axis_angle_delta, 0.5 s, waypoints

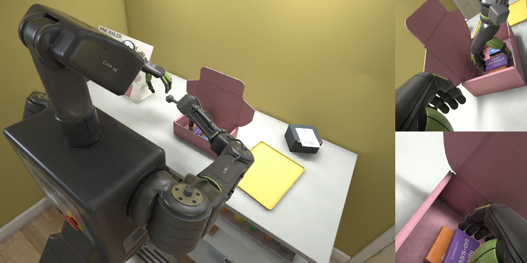R 552 97 858, 0 0 -100, 100 3 0, 72, tips 15 3 124, 21 89 125, 4 90 125, -13 91 122, -27 86 109. L 550 318 967, 9 -19 -98, -43 88 -21, 52, tips 15 -13 124, 21 -80 125, 4 -80 125, -13 -81 122, -27 -83 109. Base. Camera -123 -347 1565, 62 41 -67, 59 -80 7

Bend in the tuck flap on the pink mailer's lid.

right position: 0.0 -0.1 0.0; gripper: 7.9; thumb: 0.0 -0.3 0.0; index: 0.0 0.4 0.0; middle: 0.0 0.4 0.0; ring: 0.0 0.2 0.0; little: 0.0 0.8 -0.2
left position: 0.0 0.0 0.0; gripper: 5.2; thumb: 0.0 0.0 0.0; index: 0.0 0.0 0.0; middle: 0.0 0.0 0.0; ring: 0.0 0.0 0.0; little: 0.0 0.0 0.0
base: 0.0 0.0 0.0
